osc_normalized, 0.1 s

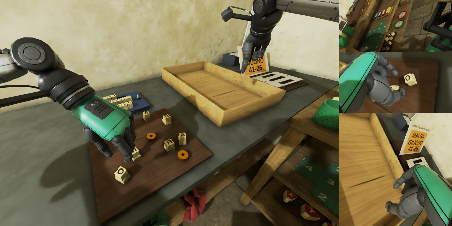R 792 -257 162, -1 -2 -100, 92 -40 0, 20, tips 16 22 124, 15 71 126, 7 43 74, -10 41 66, -22 39 60. L 440 135 74, 1 1 -100, 27 96 1, 19, tips 15 -23 124, 15 -71 126, 7 -43 74, -10 -40 66, -21 -39 59. Base. Head 3 14. Camera 262 5 326, 81 5 -59, 5 -100 -2

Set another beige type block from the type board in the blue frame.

[0.000, 0.000, 0.000, 0.000, 0.000, 0.000, 0.57, 0.000, 0.000, 0.000, 0.000, 0.000, 0.000, 0.000, 0.000, 0.000, 0.000, 0.000, 0.000, 0.000, 0.000, 0.000, -0.030, -0.015, -0.014, -0.001, 0.003, -0.049, 0.60, 0.000, 0.000, 0.000, 0.000, 0.000, 0.000, 0.000, 0.000, 0.000, 0.000, 0.000, 0.000, 0.000, 0.000, 0.000, 0.000, 0.000, 0.000, 0.000, 0.000]
